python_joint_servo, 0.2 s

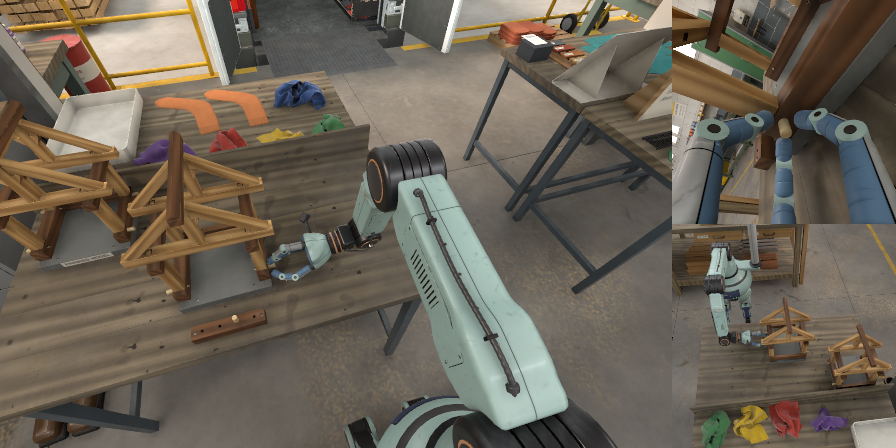R joints 3 68 89 84 83 16, 472 223 827, -2 99 -15, 0 -15 -99, 25, tips 0 -20 146, 18 10 147, -17 10 147. Torso joints 283. Base. Head -17 53. Camera 43 188 1526, 58 -18 -80, -30 -96 0
arm.servo_j([0.048, 1.181, 1.557, 1.464, 1.447, 0.278])
arm.gripper.move(0.025)
arm.move_thumb(0.000, -0.020, 0.146)
arm.move_index(0.018, 0.010, 0.147)
arm.move_middle(-0.017, 0.010, 0.147)
torso.move(0.283)
base.move(0.000, 0.000, 0.000)
head.move(-0.300, 0.920)

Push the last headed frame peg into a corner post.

arm.servo_j([0.078, 1.175, 1.557, 1.436, 1.459, 0.281])
arm.move_thumb(0.000, -0.021, 0.146)
arm.move_middle(-0.018, 0.011, 0.147)
head.move(-0.299, 0.920)
